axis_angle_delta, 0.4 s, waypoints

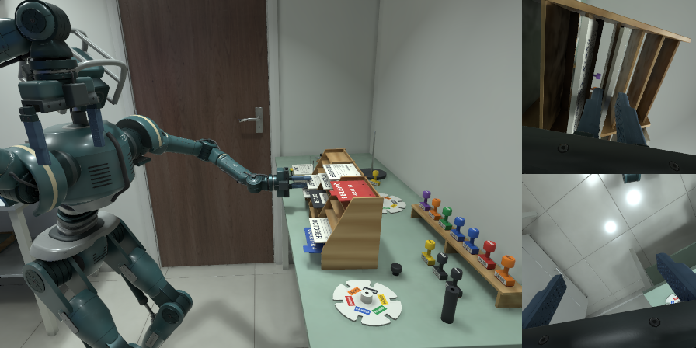R 356 -323 447, 0 0 -100, 0 100 0, 110. L 623 452 119, 95 30 1, -1 0 100, 17. Base. Camera 878 -765 594, -33 88 -33, 94 33 -4

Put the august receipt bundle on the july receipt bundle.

right position: 0.0 0.0 0.0
left position: -0.1 0.1 -0.1; rotation: 0.63 0.62 0.48 0.1; gripper: 0.0
base: 0.0 0.0 0.0
